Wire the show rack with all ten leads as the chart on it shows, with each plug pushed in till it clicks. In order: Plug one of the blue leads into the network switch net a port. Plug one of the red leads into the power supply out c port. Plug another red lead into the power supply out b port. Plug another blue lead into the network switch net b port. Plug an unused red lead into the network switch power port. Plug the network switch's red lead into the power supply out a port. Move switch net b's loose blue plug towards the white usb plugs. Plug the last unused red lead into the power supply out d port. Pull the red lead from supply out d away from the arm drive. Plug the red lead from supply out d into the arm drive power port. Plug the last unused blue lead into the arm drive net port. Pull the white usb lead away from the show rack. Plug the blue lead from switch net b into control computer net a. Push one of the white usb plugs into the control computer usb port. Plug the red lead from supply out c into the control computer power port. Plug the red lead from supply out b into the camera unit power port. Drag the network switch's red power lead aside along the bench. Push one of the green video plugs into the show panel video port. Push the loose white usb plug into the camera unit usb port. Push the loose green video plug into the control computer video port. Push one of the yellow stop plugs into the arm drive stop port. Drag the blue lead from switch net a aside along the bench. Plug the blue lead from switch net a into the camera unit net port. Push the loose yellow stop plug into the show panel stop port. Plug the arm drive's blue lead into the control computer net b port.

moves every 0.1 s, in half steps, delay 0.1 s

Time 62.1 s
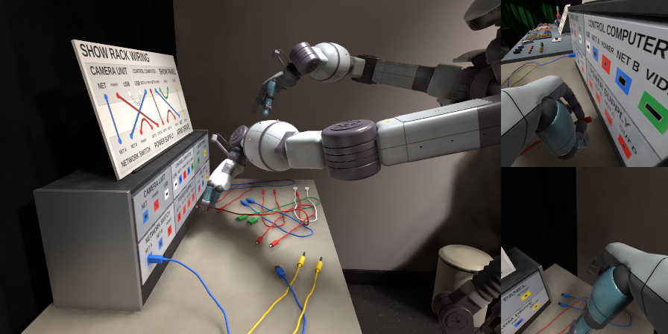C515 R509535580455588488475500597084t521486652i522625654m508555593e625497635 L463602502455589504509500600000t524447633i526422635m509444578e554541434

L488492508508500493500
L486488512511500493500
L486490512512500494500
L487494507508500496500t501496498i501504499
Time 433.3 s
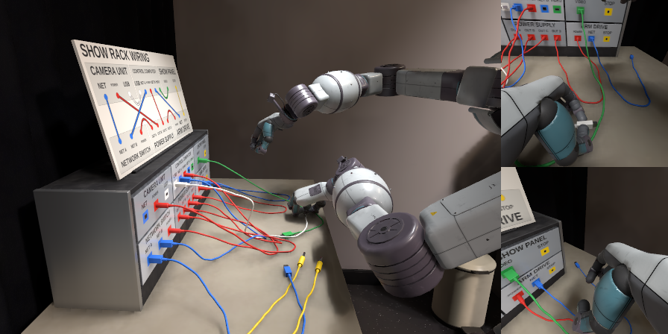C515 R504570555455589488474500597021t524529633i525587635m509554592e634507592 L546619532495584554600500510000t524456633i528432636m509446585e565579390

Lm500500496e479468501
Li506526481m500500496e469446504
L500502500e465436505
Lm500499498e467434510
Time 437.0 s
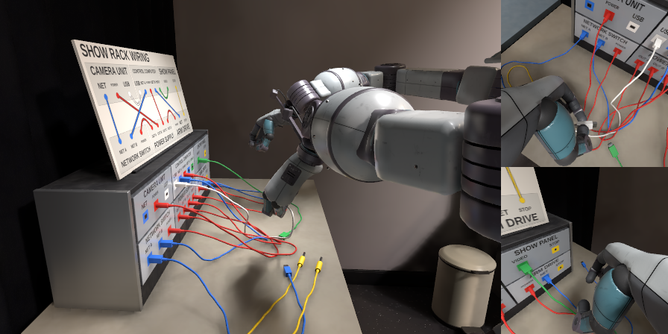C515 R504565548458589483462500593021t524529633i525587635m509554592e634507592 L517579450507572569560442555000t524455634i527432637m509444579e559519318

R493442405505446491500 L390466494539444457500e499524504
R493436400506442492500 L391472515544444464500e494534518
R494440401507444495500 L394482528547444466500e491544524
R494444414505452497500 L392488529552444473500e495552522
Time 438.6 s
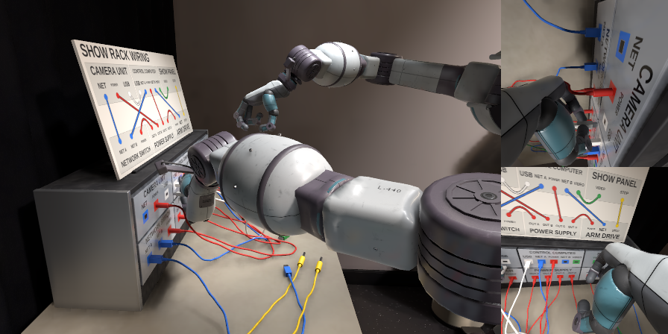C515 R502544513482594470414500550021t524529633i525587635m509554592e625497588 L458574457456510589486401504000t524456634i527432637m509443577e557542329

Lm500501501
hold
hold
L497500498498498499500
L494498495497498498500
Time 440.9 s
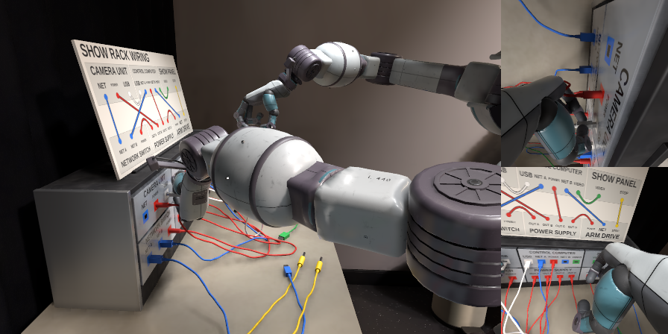C515 R502544513482594470414500551021t524529633i525587635m509554592e625497588 L453574456453514587483402507000t523455634i527432637m509444578e555540332

hold
hold
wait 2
L493500499
L490500500
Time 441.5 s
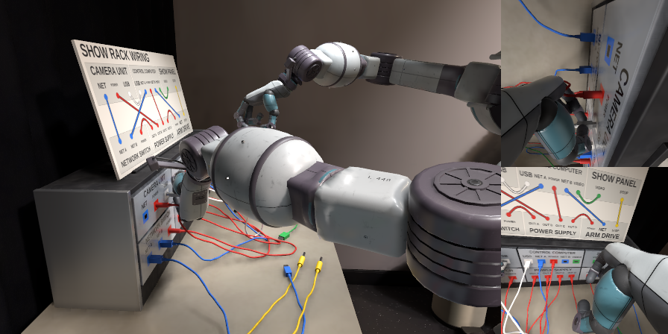C515 R502544513482594470414500551021t524529633i525587635m509554592e625497588 L453574456453514587483402507000t523455634i528432637m509444578e555540332

L489500501
L486500502
L483500502
L482500501
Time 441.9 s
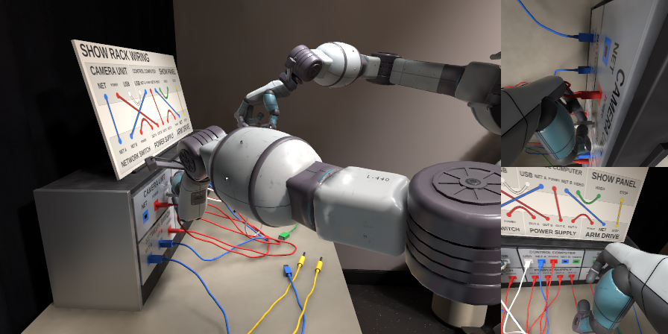C515 R502544513482594470414499551021t524529633i525587635m509554592e625497588 L452574456453514587483402507000t522455633i528432637m509444578e555540333

L480500502
L478500503e493490515
L478500503
L480500502497504500500
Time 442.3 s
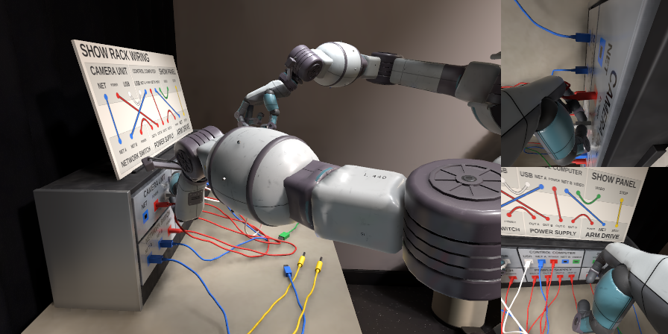C515 R502544513482594470414499551021t524529633i525587635m509554592e625497588 L451574456453514587483402507000t521454633i528432637m509444578e555539334

L480500502
hold
hold
L494506501500500500500
hold
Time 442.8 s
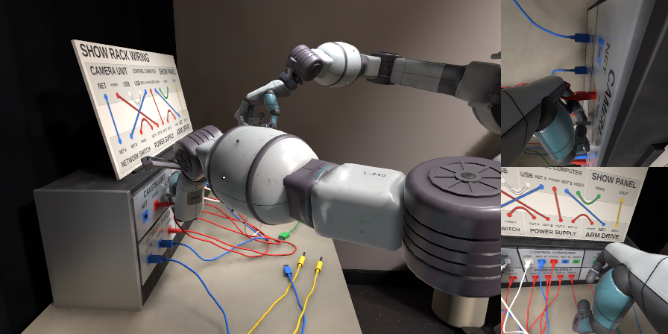C515 R502544513482594470414499551021t524529633i525587635m509554592e625497588 L450574456453515587483402507000t520454633i528432637m509444578e554539335

hold
hold
L497502500500500500500
hold
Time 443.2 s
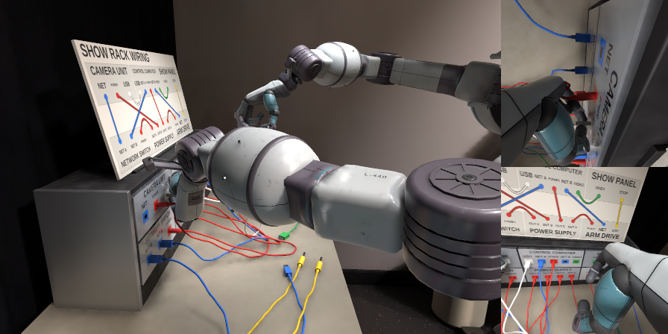C515 R502544513482594470414499551021t524529633i525587635m509554592e625497588 L451574456452514587483402507000t520455633i528432637m509444578e555539334

hold
hold
L500500500500500500500
hold
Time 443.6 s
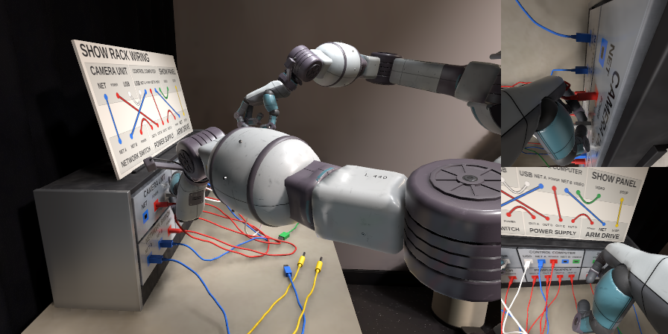C515 R502544513482594470414500551021t524529633i525587635m509554592e625497588 L451574456451514586483402506000t520454633i528432637m509444578e555539333

hold
hold
R504510498t500501500i500498500
R511522493497502500500t500502500i500498499 Lt506479488i504521484m500501503
R518544486496504502500t501506499i501494498m500500498 Lt505492495i501507493m500502509
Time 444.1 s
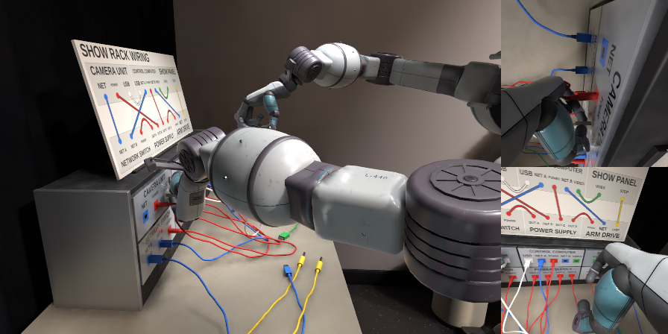C515 R502546513482594470414500551021t524529633i525586635m509554592e625497588 L451574456451513586483402506000t520454633i528432637m509444578e555539333

R526564483495508503500t500501500i500499500m500500501 Lt504503499i499495497m500501508
R536586477492510504500i500501500e514530508 Lt504504500i499492498m500502510
R544600474491510505500i500503501e515534510 L497502498t503500501i500497500m500500507e500498500
R546606470491512505500e512542507 L491500498498504499500t501502501i499495501m500500506e495498509
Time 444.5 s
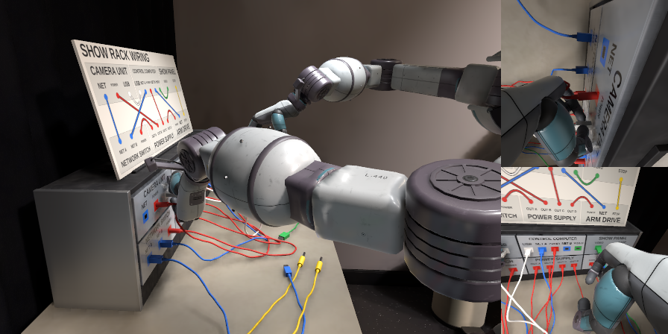C515 R509561509478592467417500556018t524531633i525585635m509554593e627502590 L451574456451513586483402506001t524458633i527427635m509446589e555539333

R546606470491512505500e505546504 L487498500498506499500t501504500i499494500m500499502
R545608472492510504500e500546500 L497498495498506499500t501505500
R545608472495506503500e497540500 L513496487497506500500t500501500i500497500
R545604469496504502500 L534494473489512501500t499503500i499496500
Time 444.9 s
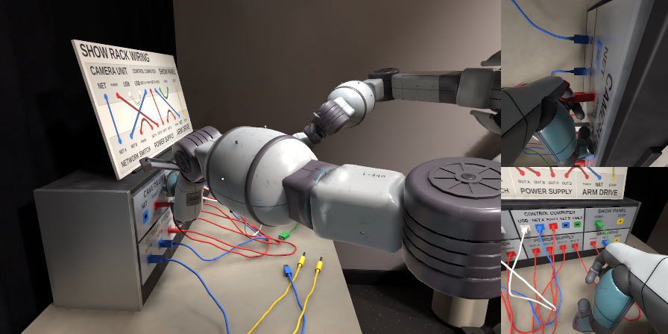C515 R519584502471589464422500563019t524531633i526586635m509554593e629512591 L450574455453514587483402507008t525461633i526421635m509446592e555539334

R544600471 L550494463477522500500t499505500i499494500
R536582475 L549482457463536504500t500509500i499491499
R531568481e488526493 L548488459450548509500t500508501i499491499e491434495
R519546489 L544488458443554514500t500505500i500497500
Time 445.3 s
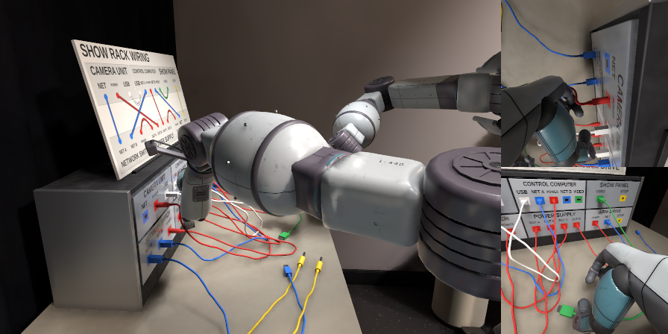C515 R527603496470588463423500563019t524531633i526586635m509554593e627521590 L461573447469531590489405529017t524467633i525413635m509446592e556534327

R509528495 L542486460445554518500
R507514498 L544490458449552523500i500502501
R504504498 L542488457450552527500
L542488454452552531500i500501500e510446475
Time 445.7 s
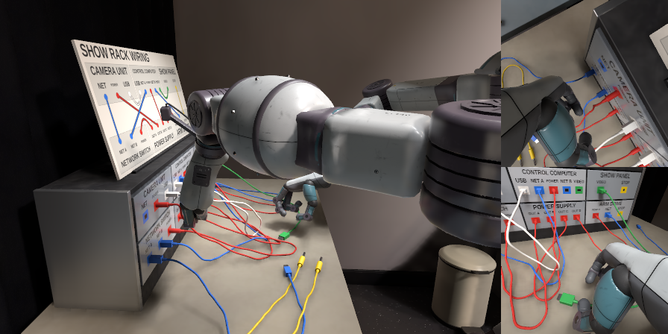C515 R530609495470588463423500563019t524531633i526586635m509554593e625524589 L472572436497565576526427563022t524471633i525412635m509446592e555519325

L541490451456552536500e518450461
L541492451461552543500e527462447
L541494451465552544500
L540492450471550546500
